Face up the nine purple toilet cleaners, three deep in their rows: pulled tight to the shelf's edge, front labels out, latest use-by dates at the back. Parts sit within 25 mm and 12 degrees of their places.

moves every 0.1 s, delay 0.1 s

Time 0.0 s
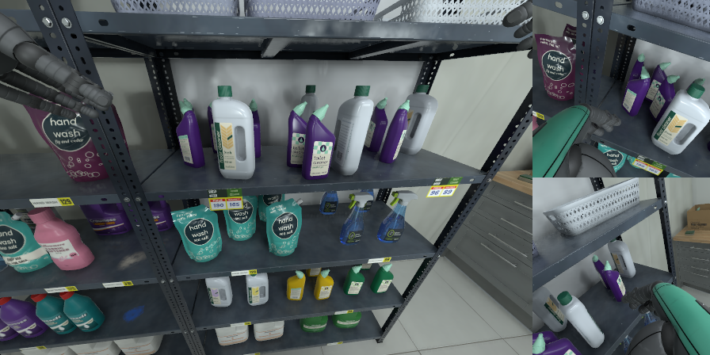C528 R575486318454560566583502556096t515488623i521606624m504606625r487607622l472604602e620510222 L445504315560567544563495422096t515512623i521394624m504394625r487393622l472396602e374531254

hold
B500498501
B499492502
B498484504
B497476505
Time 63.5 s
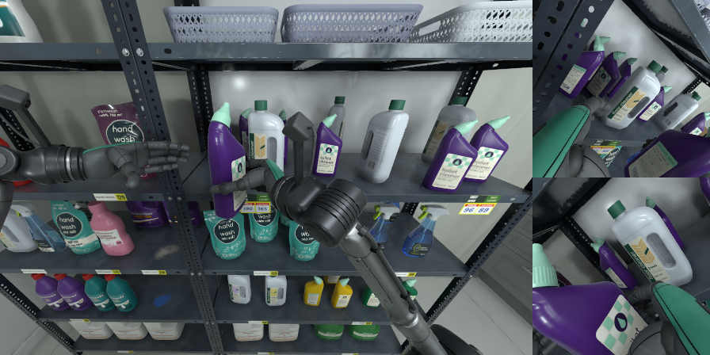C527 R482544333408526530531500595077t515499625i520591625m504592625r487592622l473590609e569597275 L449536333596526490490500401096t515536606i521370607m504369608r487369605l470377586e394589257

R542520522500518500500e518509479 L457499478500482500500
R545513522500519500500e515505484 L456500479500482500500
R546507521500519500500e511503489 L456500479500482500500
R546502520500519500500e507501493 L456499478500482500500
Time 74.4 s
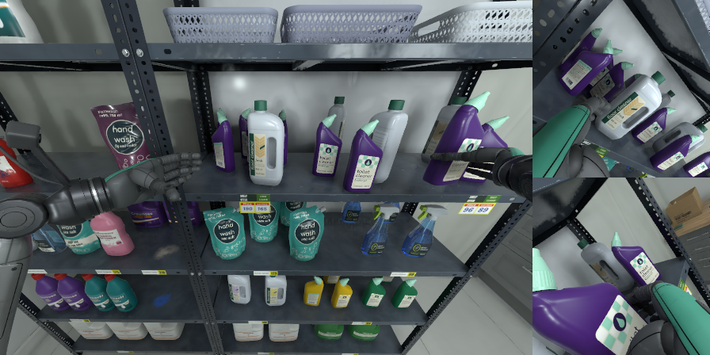C527 R614539355475526593596500526079t514500626i521594626m504594625r487595622l473592608e606590246 L467538330599509510510500401096t515536606i521370607m504369608r487369605l470377586e408603250

R479498481500482500500e502503481 L554500504500504501500
R479499481500482500500 L554500503500504501500
R478499480500482500500t503524501 L554500503500504502500
R477499481500482500500 L555500503500504502500
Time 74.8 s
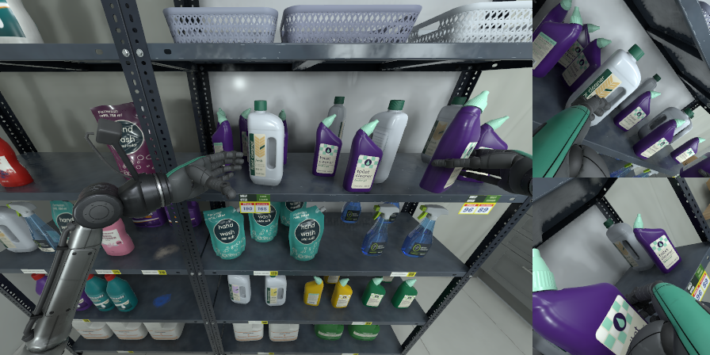C527 R603539346451526583586500551079t513500626i521594626m504594625r487595622l473592608e606592238 L490538332600509503503500400096t515536606i521370607m504369608r487369605l470377586e415602261

R478499481500481500500 L555500503500505503500
R478499481500481500500 L555499503500505503500
R478499481500482500500 L554499503500504504500
R477499482500482500500 L555499503500504504500e523484528
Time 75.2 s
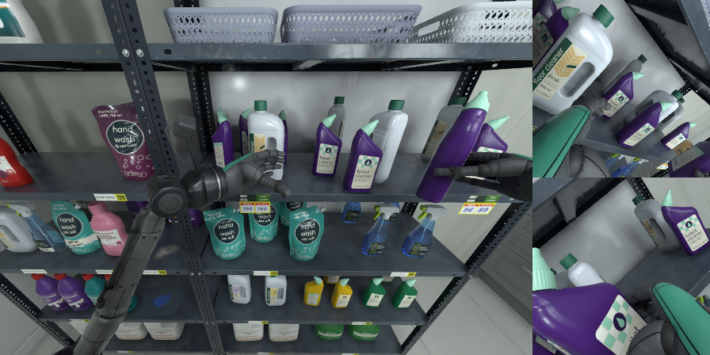C527 R593539337430526567569500572079t514500626i521594626m504594625r487594622l473592608e604594234 L514538333599513495495500400096t515536606i521370607m504369608r487369605l470377586e426600273

R477499482500481500500 L555499503500504504500e511474533
R479499483500482500500 L554500504501504504500e506467535
R481498485500484500500 L552500505501504504500e507463534
R484498488500488500500t503523502i500488501r500496500 L550499505501504505500e510459532
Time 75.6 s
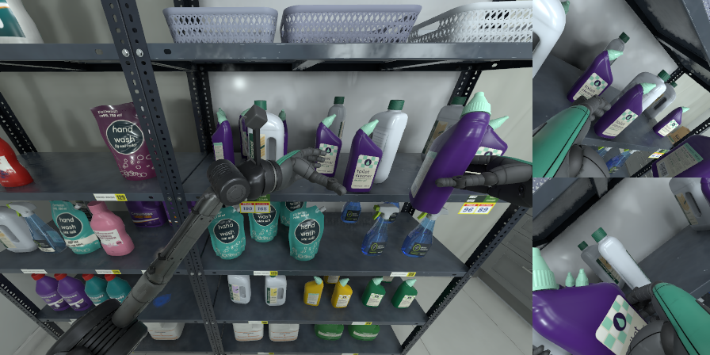C527 R583539329415526546548500588079t514500626i521594626m504594625r487594622l473592608e603595234 L538538333598519488488500401096t515536606i521370607m504369608r487369605l470377586e433590286

R487499491500491500500 L546498504500504505500e512458529
R493499495500494500500 L538499503500503503500e515469520
L528499503500502502500
R500499499 L516498502
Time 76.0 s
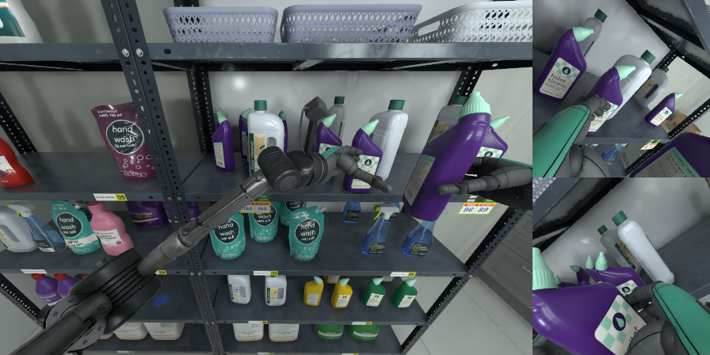C527 R577539325410526534535499594080t515499626i520594626m504594625r487594621l473592608e603595235 L558539334595525482481500402096t515536606i521370607m504369608r487369605l470377586e438574297

R499499499
hold
hold
hold
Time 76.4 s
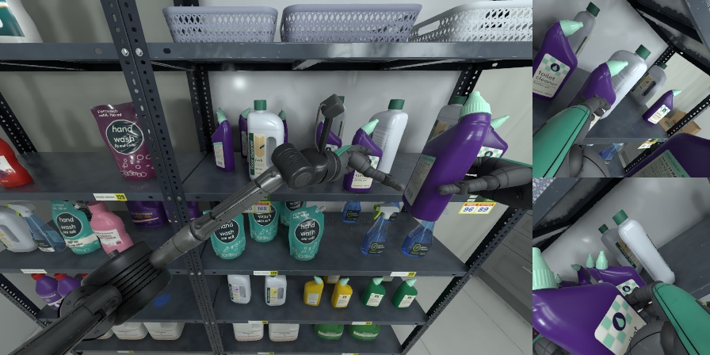C527 R577539325409526533534499594080t515499626i520594626m504594625r487594621l473592608e603595235 L562538335595526481481500402096t515536606i521370607m504369608r487369605l470377586e442572298

hold
R508499494500503500500 L490504502500497498500t500495505i500506505m500506505r500505504l502505506
R515500487500506500500 L478508504500494495500t500489509i500512509m500511509r500510509l502510510
R522500480500509500500t501523501r500495501 L470508503499492490500t500488509i500513510m500513510r500512510l502512511
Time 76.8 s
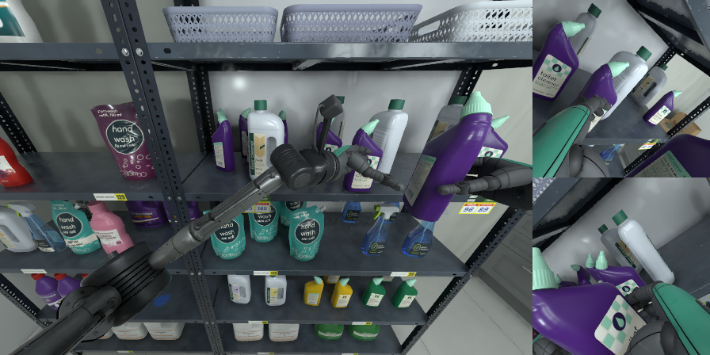C527 R578539324410526535536499593080t515499626i520594626m504594625r487594621l473592608e603595234 L560539335595525483482500402096t515536607i521371608m504370609r487370605l470378588e441574297

R526498476500511500500 L466506502499491487500t500490507i500512509m500513509r500512509l501512509
R529498476500512500500 L461507503499490486500t500494504i500511508m500513508r500513508l500505504
R527499477500511500500r500496500 L457508504500488486500t500496502i500511506m500510506r500511506l500504502
R523499481499509500500 L454507506501486487500t500496502m500505503r500505503l499500500e483533463
